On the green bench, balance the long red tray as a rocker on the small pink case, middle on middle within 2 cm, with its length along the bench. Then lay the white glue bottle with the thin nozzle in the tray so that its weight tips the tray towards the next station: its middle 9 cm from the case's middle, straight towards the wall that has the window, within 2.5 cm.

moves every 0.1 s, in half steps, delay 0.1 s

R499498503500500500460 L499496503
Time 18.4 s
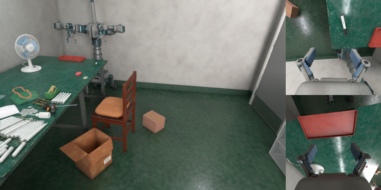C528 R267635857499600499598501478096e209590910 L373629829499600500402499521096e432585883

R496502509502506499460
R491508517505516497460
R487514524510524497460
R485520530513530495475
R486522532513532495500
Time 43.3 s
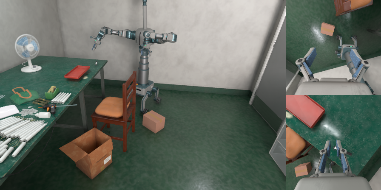C528 R360639814454584470445500584017e384596909 L521629734500600501415499553096e595586764

B443537482
B447535483
B449532484
B455528486
B462524488
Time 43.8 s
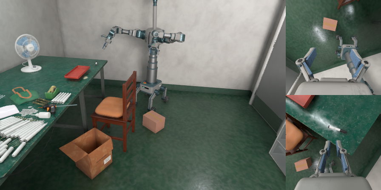C528 R387639837452584473450499587017e416596931 L542629748500600501419499558096e617586774

B470520491
B478514493
B487508496
B495504499
B500504500
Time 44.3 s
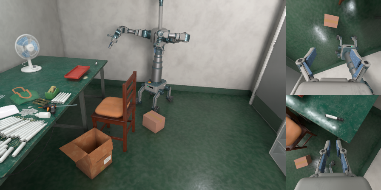C528 R397639845451584474452499588017e428596939 L551629753499600501420499560096e626586776

B502507500
B502512500
B502518500
B502523500
B503527499
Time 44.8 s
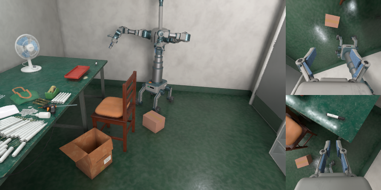C528 R400640842452584474452500588017e433596933 L553628749500600500420500560096e632586771

B504531499
B504534500
B504538500
B505543499
B506548499
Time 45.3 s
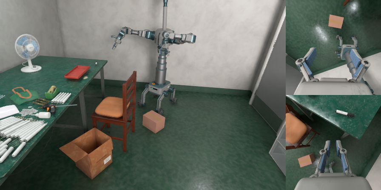C528 R416640827452584474453500588017e448596920 L569628734500600500420500560096e646586758

B506551500
B506554500
B506557499
B507561499
B507564499
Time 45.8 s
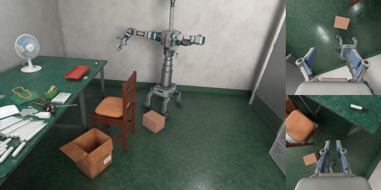C528 R435640809452584475453500588017e469596900 L588629716500600501420500560096e667586737

B508567499
B508569499
B508570500
B508572500
B508573499
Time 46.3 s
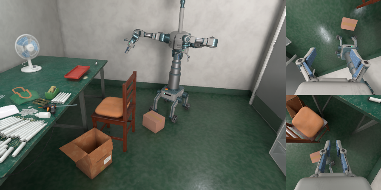C528 R462640784452584475453500588017e496596874 L614629690500600501420499561096e694586711

B508574499
B508575499
B509576499
B509576499
B509576499
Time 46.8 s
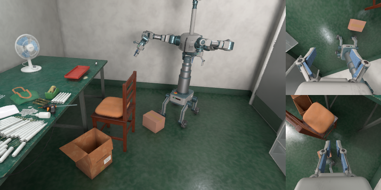C528 R493640754452584475453500588017e526596847 L646629660500600501421499561096e722586683

B508576499
B508574499
B508573499
B508571500
B508571500
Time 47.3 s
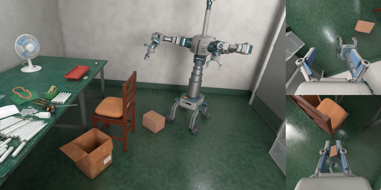C528 R522640726451584475454499589017e555596819 L674629632500600501421499561096e751586655

B508568499
B508566499
B507564499
B507560499
B507558500
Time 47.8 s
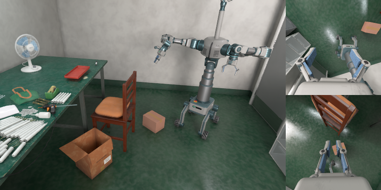C528 R545639704451584475454499589017e580596795 L697629609500600501421499561096e775586630

B506555500
B505552499
B505548499
B505544500
B505540500
